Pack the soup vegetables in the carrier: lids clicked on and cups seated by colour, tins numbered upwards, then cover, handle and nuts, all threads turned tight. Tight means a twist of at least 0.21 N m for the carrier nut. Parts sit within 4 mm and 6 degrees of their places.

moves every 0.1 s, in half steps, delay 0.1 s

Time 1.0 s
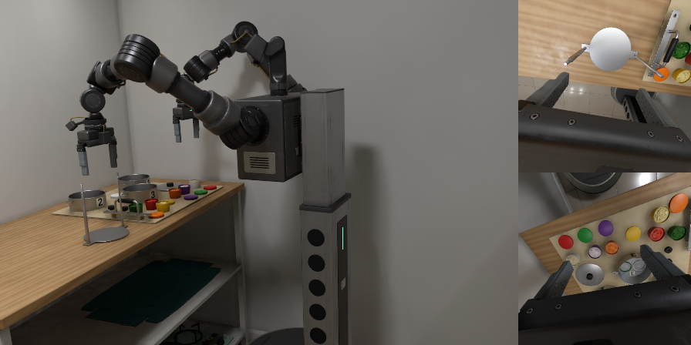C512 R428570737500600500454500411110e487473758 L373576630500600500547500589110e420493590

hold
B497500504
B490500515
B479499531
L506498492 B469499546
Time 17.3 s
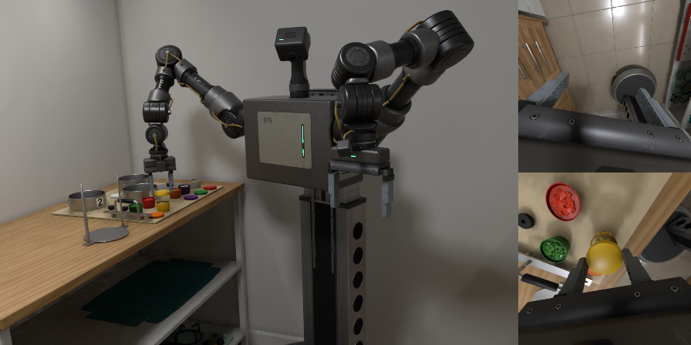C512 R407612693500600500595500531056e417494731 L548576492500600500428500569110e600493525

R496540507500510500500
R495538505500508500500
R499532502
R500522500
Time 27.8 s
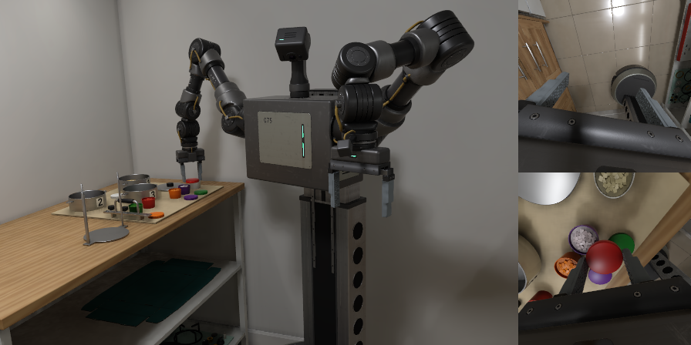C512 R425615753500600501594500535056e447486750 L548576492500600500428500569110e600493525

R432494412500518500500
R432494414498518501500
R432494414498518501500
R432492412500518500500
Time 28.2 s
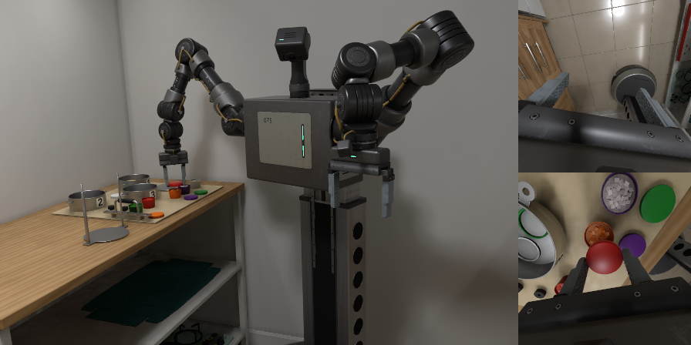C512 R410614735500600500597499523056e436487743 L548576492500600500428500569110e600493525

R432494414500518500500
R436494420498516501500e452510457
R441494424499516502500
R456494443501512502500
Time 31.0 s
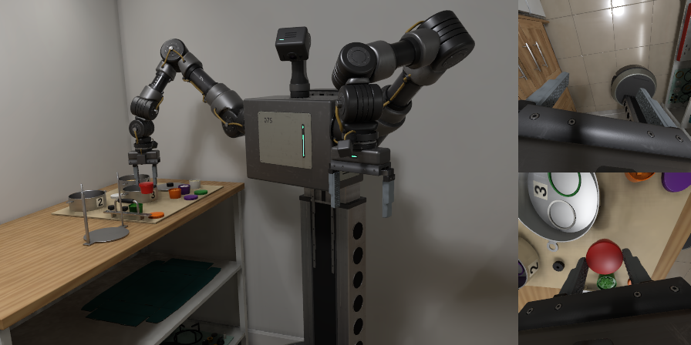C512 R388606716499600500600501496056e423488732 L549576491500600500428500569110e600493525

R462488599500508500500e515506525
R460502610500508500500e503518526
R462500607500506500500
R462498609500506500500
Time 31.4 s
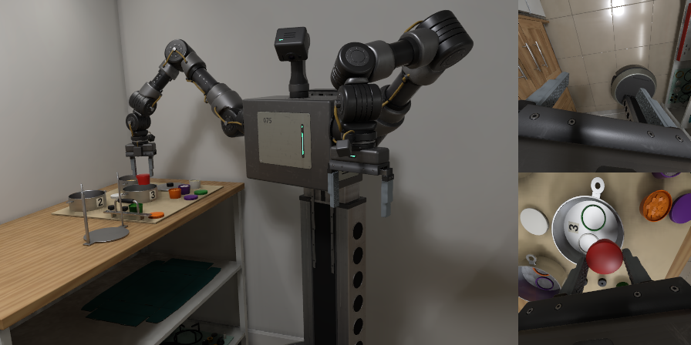C512 R380604737500600499600500491056e428488737 L548576492500600500428500569110e600493525

R464500607502508501500
R462500607502508501500
R460500610502508499500
R460502610500508500500
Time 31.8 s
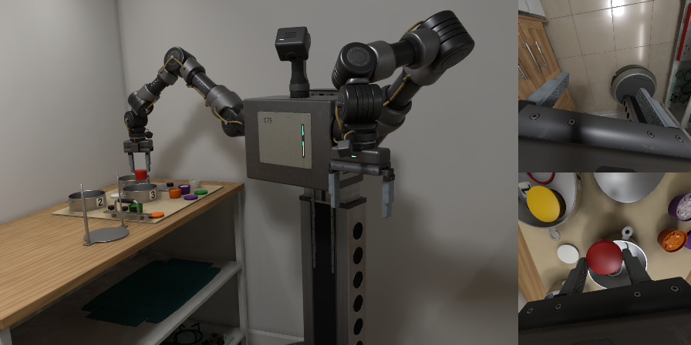C512 R372603759500600499599500486056e426495742 L548576492500600500428500569110e600493525

R462502609501508502500
R462500607501506502500
R462498607502506501500
R464500598502508499500
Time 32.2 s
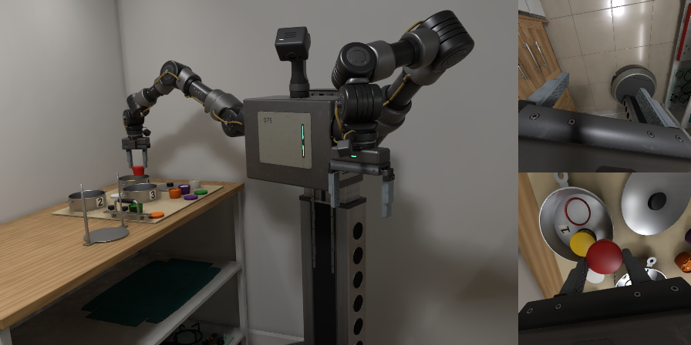C512 R364603782500600499598500481056e420507747 L548576492500600500428500569110e600493525

R469502587
R478506559501504502500
R488508534
R495504514
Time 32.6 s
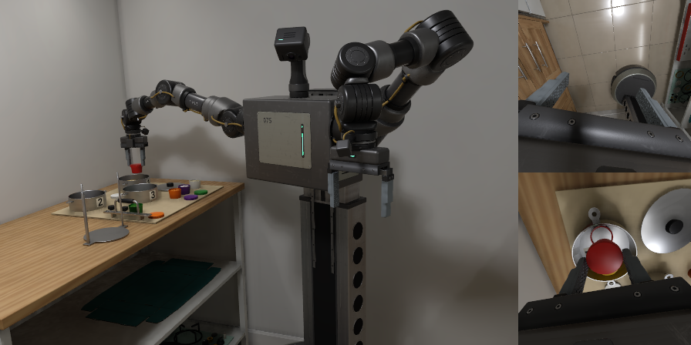C512 R359605798500600499597500477056e414524749 L548576492500600500428500569110e600493525

hold
R500498500502500499500
hold
hold
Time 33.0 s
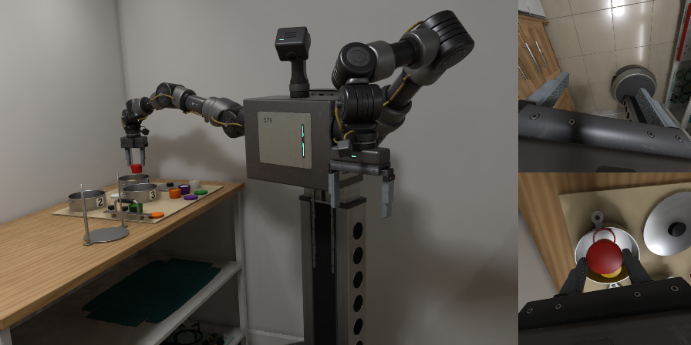C512 R359605799499600500597501477056e413526750 L548576492500600500428500569110e600493525

hold
hold
R499512498500502500500
R498528499
R498550499
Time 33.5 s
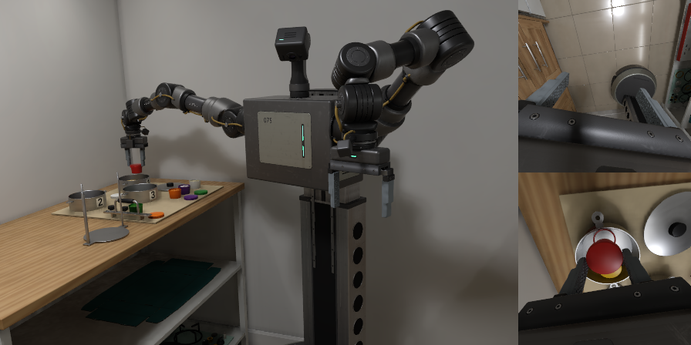C512 R359606799499600500597501476056e413527749 L548576492500600500428500569110e600493525

R498560501
R500554500
R500538500500500500500
R502526499
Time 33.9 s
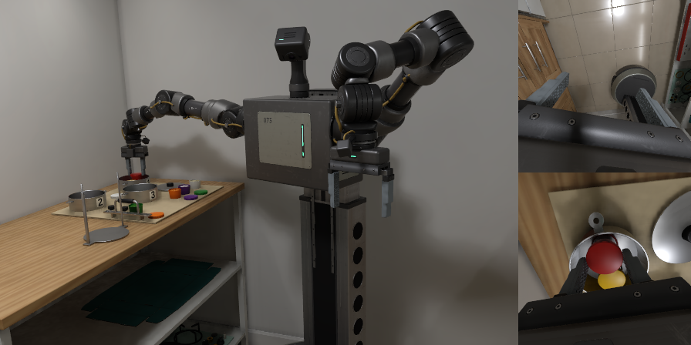C512 R358617799500600500597500476056e412534750 L548576492500600500428500569110e600493525

R502518499
R500510500
hold
hold
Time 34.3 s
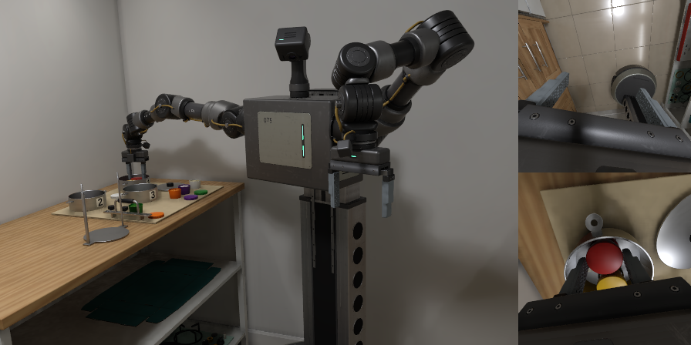C512 R358621799500600500597500476056e411537751 L548576492500600500428500569110e600493525

R500502500500500500510
R500502500500500500509
hold
R500500500
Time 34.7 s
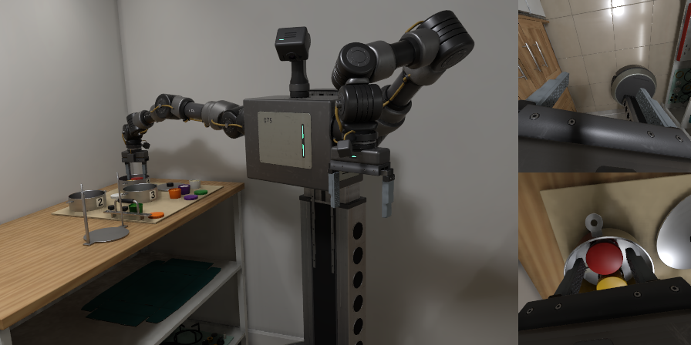C512 R358621799500600500597500476066e411537751 L548576492500600500428500569110e600493525

R500490500
R500476500
R505462497
R513452488500496500500
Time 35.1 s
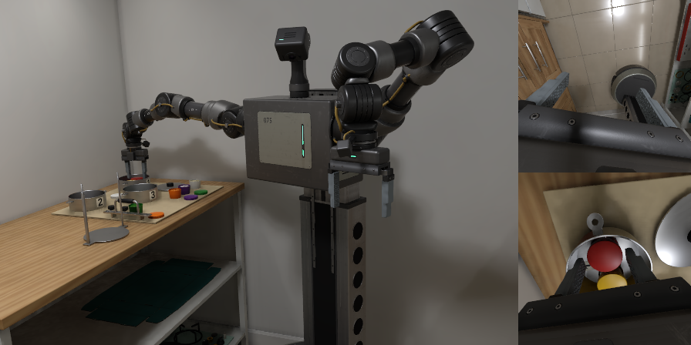C512 R358618799500600500597500476065e411536751 L548576492500600500428500569110e600493525

R528456474500492500500
R549474456499486498500
R567490439499480498503e545400499
R577496430500478500500e550400495
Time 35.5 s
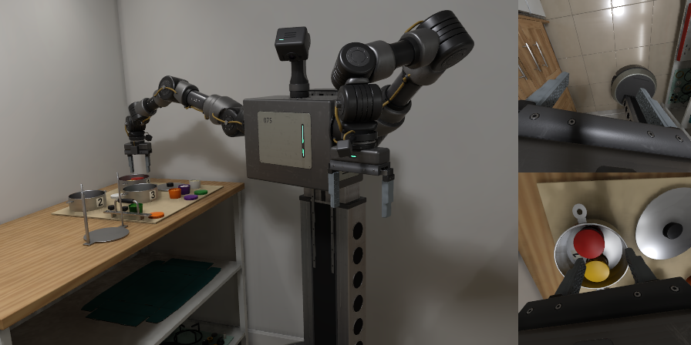C512 R365611792500600500599500483065e416520751 L548576492500600500428500569110e600493525

R582498425498476501500
R586500424498476499500
R584504424499476498500
R583506423499476498500
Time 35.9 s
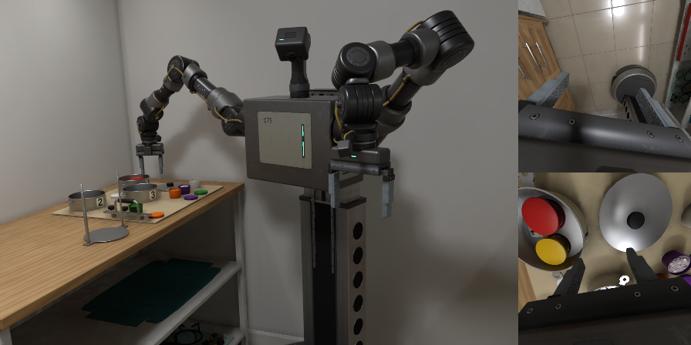C512 R382611777500600500600500500068e427502750 L548576492500600500428500569110e600493525

R583508423498476499500
R584508424498476499500
R584508424499476498500
R584508424499476498500
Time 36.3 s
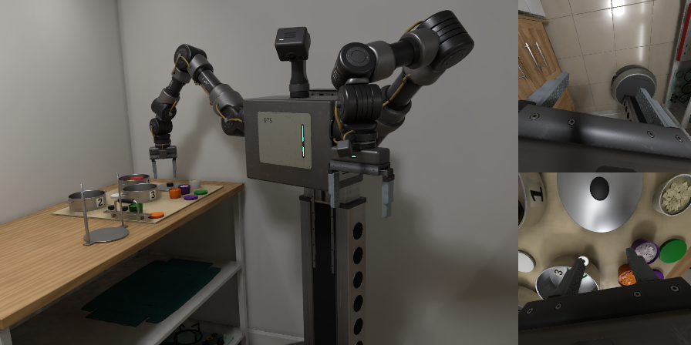C512 R399612761500600500598500517068e435492747 L548576492500600500428500569110e600493525

R582510425499476498500e517474485
R582510425498476501500e513478486
R579512430500476500500e508486492
R570516436499478498500
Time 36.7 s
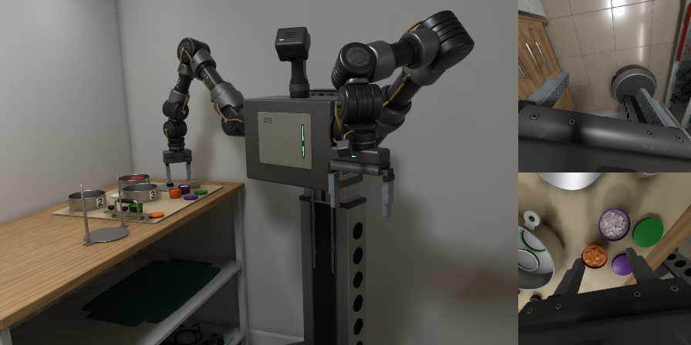C512 R416614745499600500594500534068e439486744 L548576492500600500428500569110e600493525

R555522450499484498500
R534528471498492499500
R515524486498496501500
R503512495500498500500
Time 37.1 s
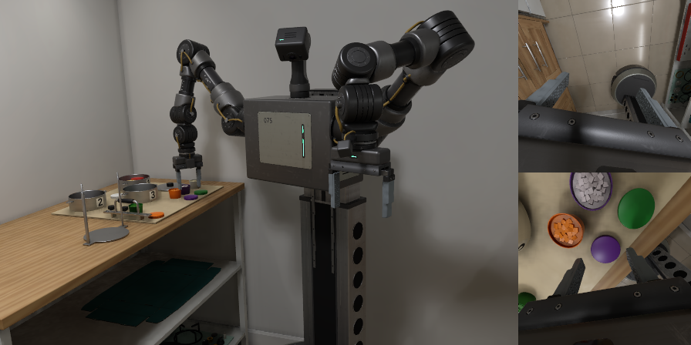C512 R426619736500600500590500543068e438488746 L548576492500600500428500569110e600493525

hold
hold
hold
R501514502
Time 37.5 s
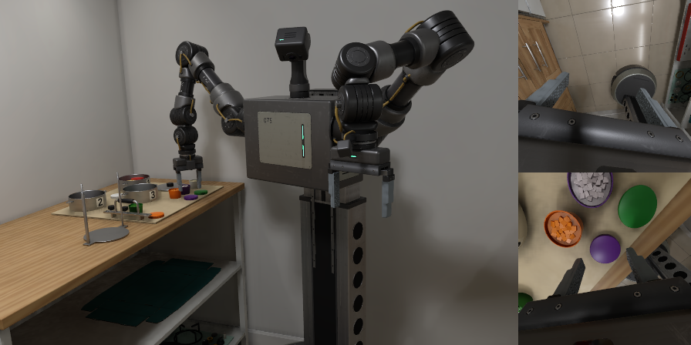C512 R426620736500600500590500544068e437489746 L548576492500600500428500569110e600493525

R502530501
R501540502
R501536502
R500524500
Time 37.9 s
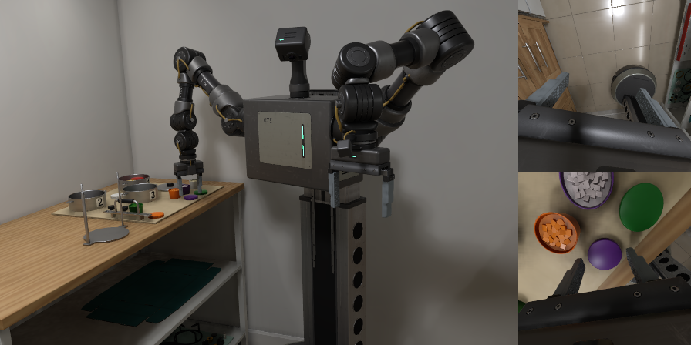C512 R426626736500600500590500544068e434494749 L548576492500600500428500569110e600493525

R501512498
hold
hold
R501500502500500500477
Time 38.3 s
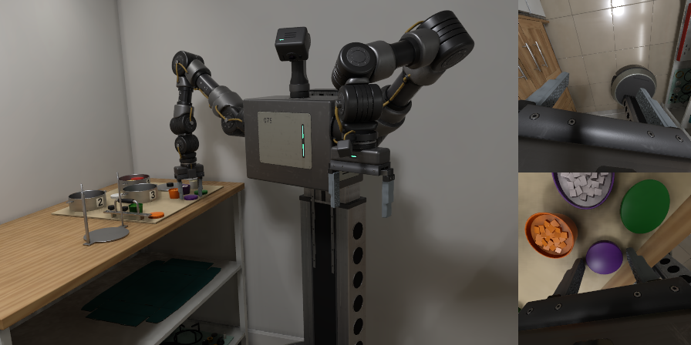C512 R427628736500600500590500544068e432497750 L548576492500600500428500569110e600493525

hold
hold
hold
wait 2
R500486500
